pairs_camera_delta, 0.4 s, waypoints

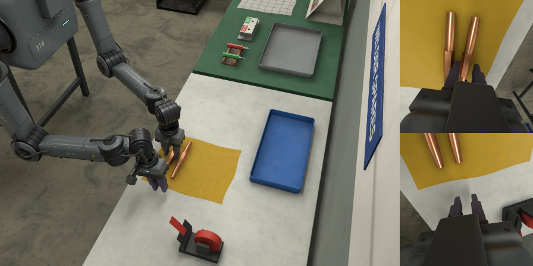R -132 178 1295, 22 72 66, 91 9 -40, 24. L -103 74 1429, 1 68 73, -94 -25 25, 30. Base. Camera 1976, -1 -68 -73

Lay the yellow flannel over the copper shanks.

R: position x=-29 y=-51 z=+62 rotation rx=+2.9 ry=-5.8 rz=+5.3 | L: position x=-18 y=-49 z=+26 rotation rx=-0.1 ry=+0.0 rz=+0.0 grip=-6 | base forward=+0 left=+0 turn_left=+0.0
